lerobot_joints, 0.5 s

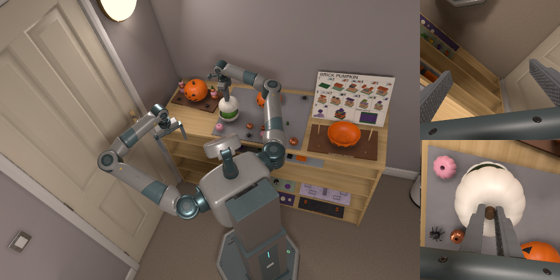R joints 94 39 -81 71 -91 102 -11, 725 -337 187, 0 1 -100, 68 -73 0, 17. L joints 113 34 -87 112 -66 97 -100, 507 128 293, 0 0 -100, 0 100 0, 128. Torso joints 675. Base. Camera -650 233 1581, 62 -17 -76, -47 -86 -20
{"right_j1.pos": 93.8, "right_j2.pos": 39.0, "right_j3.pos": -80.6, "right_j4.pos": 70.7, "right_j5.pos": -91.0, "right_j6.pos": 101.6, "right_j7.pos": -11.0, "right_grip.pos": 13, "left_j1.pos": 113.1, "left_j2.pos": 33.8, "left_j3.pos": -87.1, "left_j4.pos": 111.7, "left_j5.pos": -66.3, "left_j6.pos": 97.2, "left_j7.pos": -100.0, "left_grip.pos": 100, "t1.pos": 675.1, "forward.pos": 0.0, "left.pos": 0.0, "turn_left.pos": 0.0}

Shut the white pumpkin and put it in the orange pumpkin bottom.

{"right_j1.pos": 89.6, "right_j2.pos": 38.9, "right_j3.pos": -81.4, "right_j4.pos": 72.2, "right_j5.pos": -92.8, "right_j6.pos": 97.4, "right_j7.pos": -9.8, "right_grip.pos": 0, "left_j1.pos": 113.1, "left_j2.pos": 33.8, "left_j3.pos": -87.0, "left_j4.pos": 111.8, "left_j5.pos": -66.3, "left_j6.pos": 97.2, "left_j7.pos": -100.0, "left_grip.pos": 100, "t1.pos": 675.1, "forward.pos": -0.1, "left.pos": -0.1, "turn_left.pos": 0.0}
